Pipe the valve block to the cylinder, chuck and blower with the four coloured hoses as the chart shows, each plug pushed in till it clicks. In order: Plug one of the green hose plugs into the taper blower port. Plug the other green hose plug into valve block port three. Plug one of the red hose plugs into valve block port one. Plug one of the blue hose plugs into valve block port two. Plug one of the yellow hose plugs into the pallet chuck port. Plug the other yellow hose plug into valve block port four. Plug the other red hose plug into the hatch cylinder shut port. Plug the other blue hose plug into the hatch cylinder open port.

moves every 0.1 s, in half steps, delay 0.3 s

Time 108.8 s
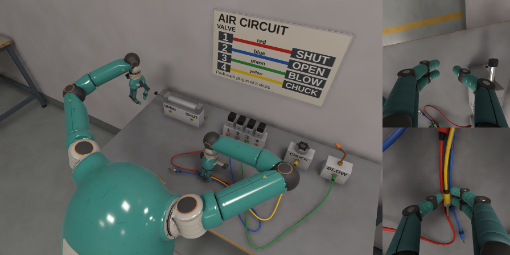C547 R511750410494600500452497412013t500485647i512515647m488515647e568680360 L426720510500600500570500572025t500521646i512480647m488480647e364675469

Rt500521490i500484493m500484494
Rt500522489i500482492m500483493
R500496500t500520490i500483493
R500488500
R502476501503500507500
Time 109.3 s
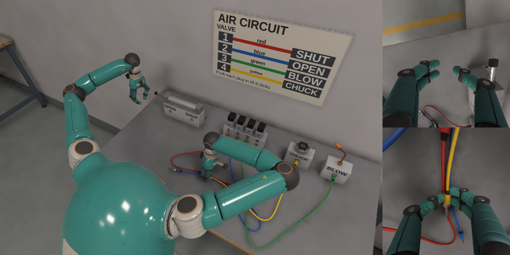C547 R511750410494600500452497412007t500489645i512513647m488514646e568680360 L426720510500600500570500572025t500521646i512480647m488480647e364675469

R503468499508500514500
R504462498510500518500
R501464498510500518500
R500476500506500513500
Re499488490
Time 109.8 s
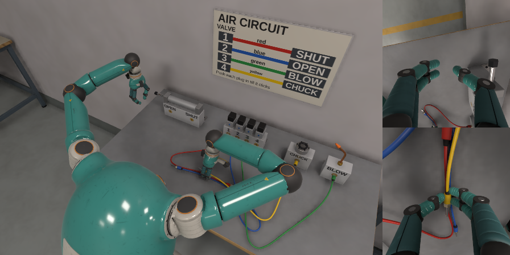C547 R511744410488599503452497412007t500489645i512513647m488514646e569677353 L426720510500600500570500572025t500521646i512480647m488480647e364675469

hold
hold
hold
hold
hold
